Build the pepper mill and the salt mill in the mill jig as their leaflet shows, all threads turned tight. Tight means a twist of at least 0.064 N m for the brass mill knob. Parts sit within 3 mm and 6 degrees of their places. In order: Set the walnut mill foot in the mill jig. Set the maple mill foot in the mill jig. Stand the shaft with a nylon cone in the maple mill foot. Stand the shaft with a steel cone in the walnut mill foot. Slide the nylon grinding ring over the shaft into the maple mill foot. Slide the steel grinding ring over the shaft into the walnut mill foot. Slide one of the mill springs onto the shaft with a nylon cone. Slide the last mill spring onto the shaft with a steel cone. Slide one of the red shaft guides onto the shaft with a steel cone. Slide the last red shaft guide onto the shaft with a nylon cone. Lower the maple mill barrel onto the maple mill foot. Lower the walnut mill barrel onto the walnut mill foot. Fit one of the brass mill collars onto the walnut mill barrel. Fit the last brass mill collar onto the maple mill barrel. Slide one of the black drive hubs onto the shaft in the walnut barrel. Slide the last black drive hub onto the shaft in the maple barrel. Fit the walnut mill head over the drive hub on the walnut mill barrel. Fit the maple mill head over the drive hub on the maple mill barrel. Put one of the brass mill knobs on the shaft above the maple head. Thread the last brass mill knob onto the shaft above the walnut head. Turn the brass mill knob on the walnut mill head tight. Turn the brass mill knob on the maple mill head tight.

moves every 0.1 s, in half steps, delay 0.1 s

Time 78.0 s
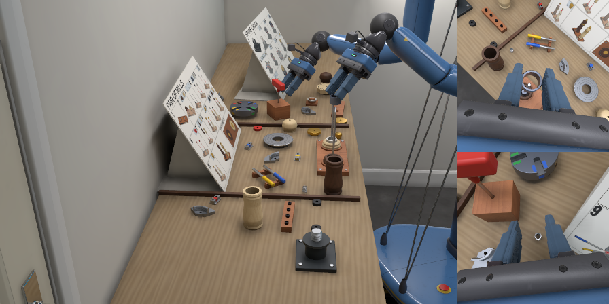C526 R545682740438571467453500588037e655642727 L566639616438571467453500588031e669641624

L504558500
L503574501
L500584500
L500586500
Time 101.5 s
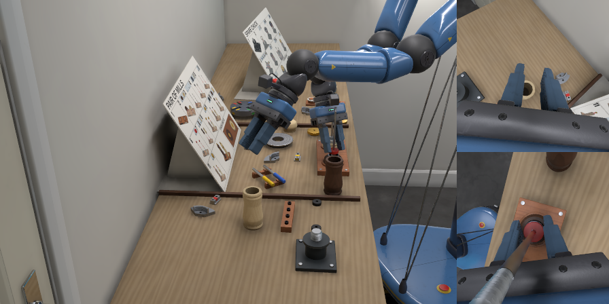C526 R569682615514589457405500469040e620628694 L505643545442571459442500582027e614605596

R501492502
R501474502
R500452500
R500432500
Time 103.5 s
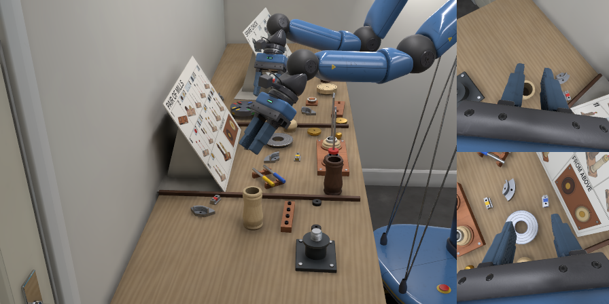C526 R521659672476583449410500543054e611630717 L505643545442571459442500582027e614606596

R417504590493534507500
R417504590493536507500
R417504590493536507500
R417504590494536509500
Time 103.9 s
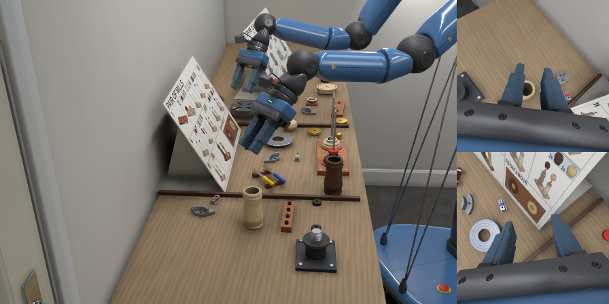C526 R502660691460579453424501565054e605627724 L505643545442571459442500582027e614606596

R417504590495536508500
R418504592495534508500
R424502586496532509500
R436502571498528508500
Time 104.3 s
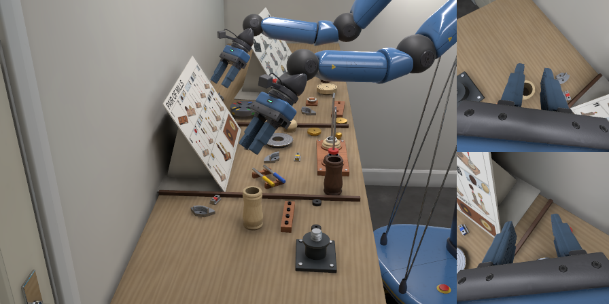C526 R484661712444574462444501583054e596620730 L505643545442571459442500582027e614606596

R455502549499520506500
R479500523499510503500
hold
hold
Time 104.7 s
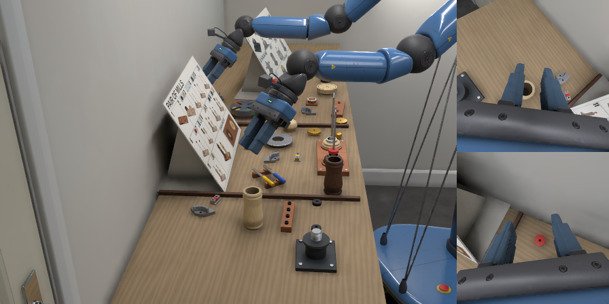C526 R474662723436571469457500590054e591614733 L505643545442571459442500582027e614606596

hold
hold
hold
R501506502e500508500 L500506500e500506500
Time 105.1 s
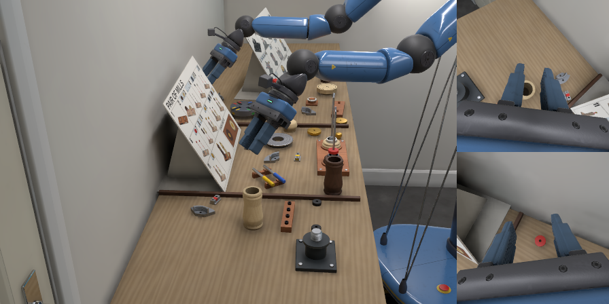C526 R474661723436571470457500590054e591615733 L505643545442571459442500582027e614605596

R501520502e500522500 L500520500e500520500
R502536499e500536500 L500534500e500536500
R499546498e500542500 L500546500e500542500
R500554500e500542500 L500554500e501544502
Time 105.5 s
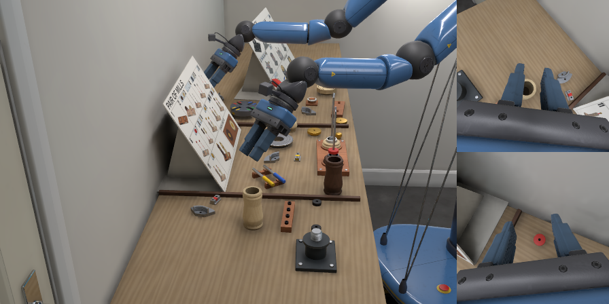C526 R474667723436571470457500590054e591619733 L505649545442571459442500582027e613610596

R500546500e500542500 L500548500e500542500
R500540500e500542500 L500542500e500542500
R500538500e500542500 L503538501e500542500
R500540500e500542500 L503538501e500542500
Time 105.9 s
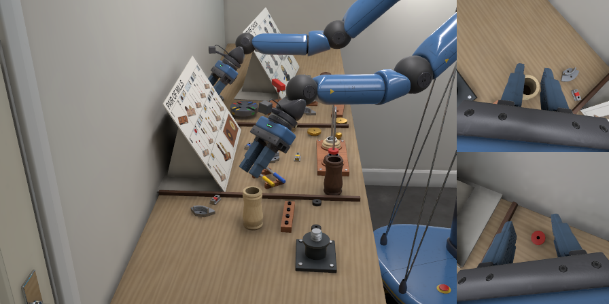C526 R474678723436571470457500590054e591628733 L505659545442571459442500582027e613619596

R500532500e503542501 L500532500e500540500
R500518500e503536501 L500520500e498532501
Re503516501 Le500514500
hold
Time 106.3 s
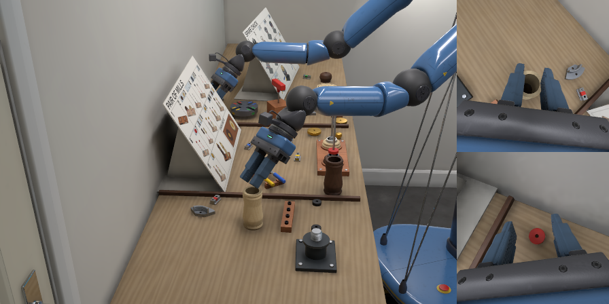C526 R474684723436571470457500590054e591637733 L505665545442571459442500582027e614628596

hold
hold
hold
R500524500500500500488
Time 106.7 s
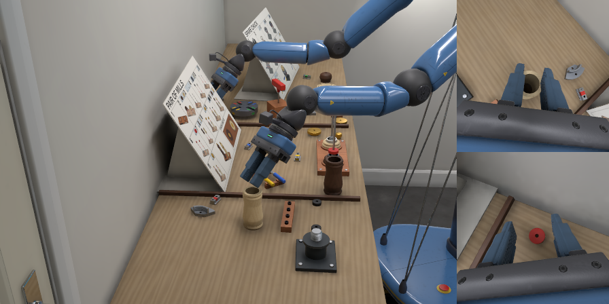C526 R474684723436571470457500590054e591637733 L505665545442571459442500582027e614628596

R498546501
R498548501
R500536500
R500520500
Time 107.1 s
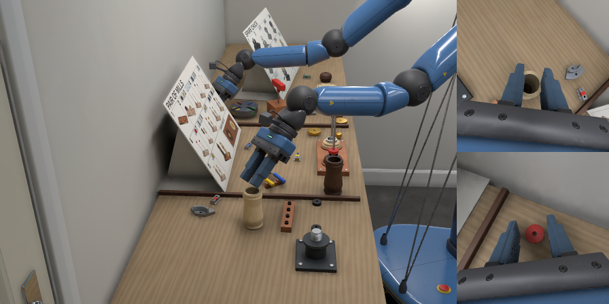C526 R473692723436571470457500590042e589636733 L505665545442571459442500582027e614628596

hold
hold
R502500499500500500477
hold
hold
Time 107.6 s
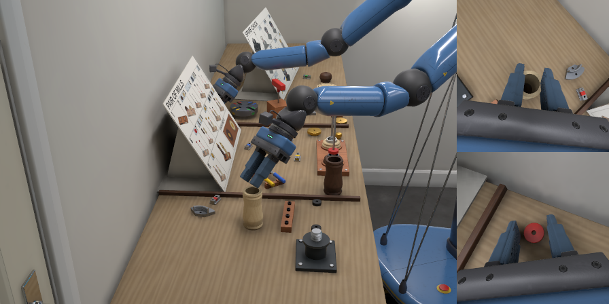C526 R473694723436571470457500590042e589635733 L505665545442571459442500582027e614628596

hold
hold
hold
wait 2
R503474498 L500500500500500500540
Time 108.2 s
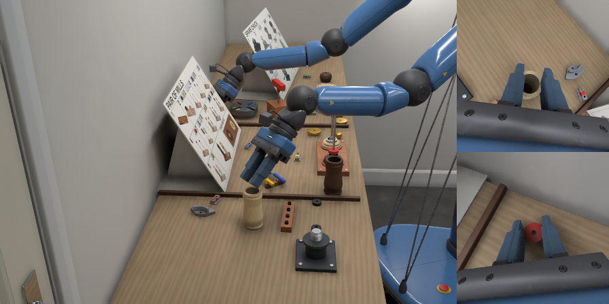C526 R473694723436571470457500590028e589635733 L505665545442571459442500582027e614628596

R511450491500498500500 L500500500500500500540
R535442466500492500500 L500498500500500500540
R563446442500486500500 L500498500500500500538
R579452427500482500500
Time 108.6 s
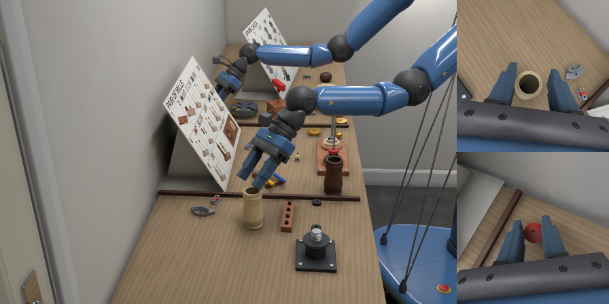C526 R479684718437571467454500589028e594640732 L504665545442571459442500582054e613628596

R586456420498480501500
R587458417498480501500
R587458417500480500500
R587458417499480498500
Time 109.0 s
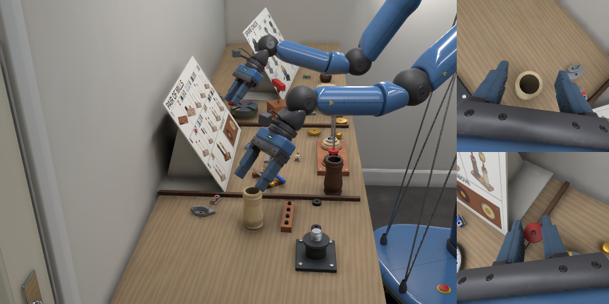C526 R498674701442570459442499581028e608651726 L505665545442571459442500582071e613628596

R589456416499480498500
R589456416500480500500
R590458417500478500500
R590458417499478498500
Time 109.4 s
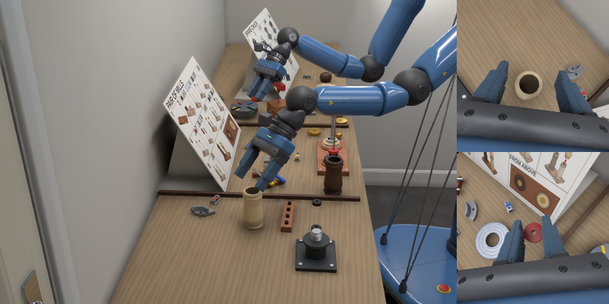C526 R517665683448571452431499572028e618656722 L505665545442571459442500582071e613628596

R589458416499480498500
R589460416499480498500
R590458417498480501500
R590458417498478501500
